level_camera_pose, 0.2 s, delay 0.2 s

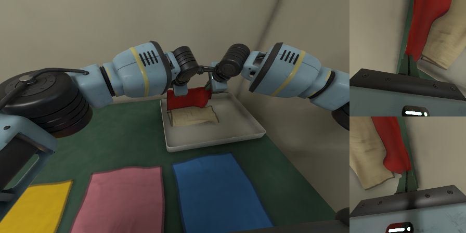R 158 302 501, -11 80 59, -12 -60 79, 2. L 6 304 473, -10 81 58, 15 59 -79, 2. Base. Head -5 45. Camera 442, 0 71 71, 100 0 0
R540576375489580559488440579002 L501576368490581558515559421002 B500500500 E500500

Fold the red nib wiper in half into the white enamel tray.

R541579366491585551486448584000 L503580359491586550516551415000
